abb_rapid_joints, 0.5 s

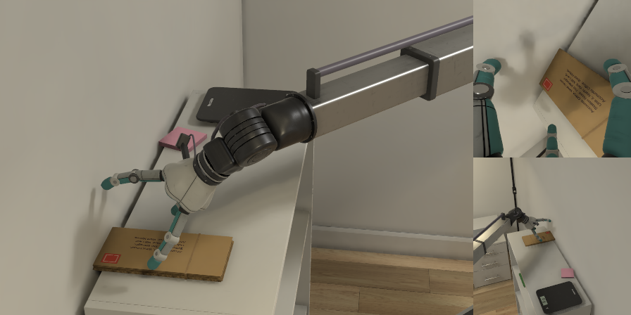R joints -1 247 247 -37 -60 -124, 1109 -114 77, 51 -51 -69, -49 50 -72, 142, tips 0 -88 143, 76 44 143, -76 44 143. Torso joints 818. Camera 1596 877 842, -48 -71 -51, -82 57 -2
MoveAbsJ [-0.7,247.0,247.0,-36.6,-60.0,-123.6], vmax, fine, tool0;
g_MoveTo 142.1;
Set_thumb [0.0,-87.7,143.4];
Set_index [76.1,43.9,143.3];
Set_middle [-76.1,43.9,143.4];
Set_torso [817.6];

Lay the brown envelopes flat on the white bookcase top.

MoveAbsJ [-1.0,245.0,245.0,-36.7,-60.2,-123.3], vmax, fine, tool0;
Set_thumb [0.0,-87.6,143.4];
Set_index [75.7,43.9,143.3];
Set_middle [-75.6,43.9,143.3];
